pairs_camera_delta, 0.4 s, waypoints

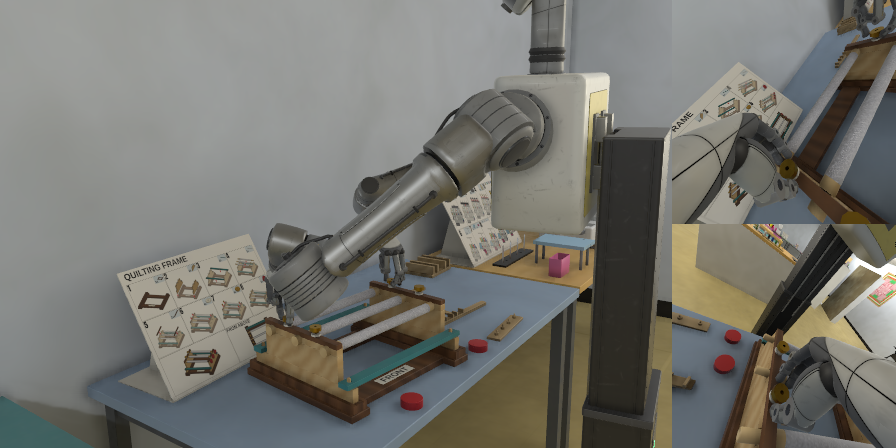R 154 151 1821, 1 98 22, 47 18 -87, 30, tips 15 27 134, 26 74 135, 6 74 135, -11 43 71. L -115 218 1559, 5 98 21, 31 19 -93, 31, tips 15 -27 134, 25 -74 136, 7 -74 136, -11 -43 71. Base. Camera 739, -3 -97 -22

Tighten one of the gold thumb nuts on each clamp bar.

R: position x=+0 y=+0 z=+0 rotation rx=-0.7 ry=-47.6 rz=-11.3 grip=-1 thumb thumb_x=+0 thumb_y=+1 thumb_z=+0 index index_x=+0 index_y=-1 index_z=+0 ring ring_x=+0 ring_y=+0 ring_z=+0 | L: position x=+1 y=+0 z=+1 rotation rx=-1.4 ry=-48.1 rz=-9.8 grip=-1 thumb thumb_x=+0 thumb_y=+0 thumb_z=+0 index index_x=+0 index_y=+0 index_z=+0 middle middle_x=+0 middle_y=+1 middle_z=+0 ring ring_x=+0 ring_y=+0 ring_z=+0 | base forward=+0 left=+0 turn_left=+0.0
